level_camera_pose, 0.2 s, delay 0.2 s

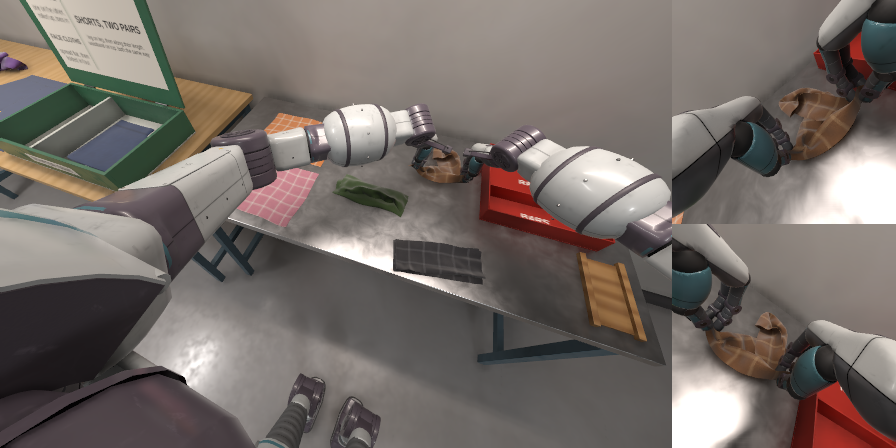R 448 603 577, 0 100 1, 30 -1 95, 0, tips 22 52 152, 32 70 155, 6 65 152. L 297 614 651, 1 100 1, -54 2 -84, 0, tips 22 -54 150, 32 -69 154, 6 -65 152. Base. Head 24 57. Camera 671, 0 84 54, 100 0 0
R612651394500600501530499595000t500500500i500500500m500500500 L574653413501600501446502416000t500500500i500500500m500500500 B500500500 E500500

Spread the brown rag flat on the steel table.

R614642398501600503528497596000t503526488i497479491m500494497 L575643416502600502448503415000t503476489i497521491m500505498
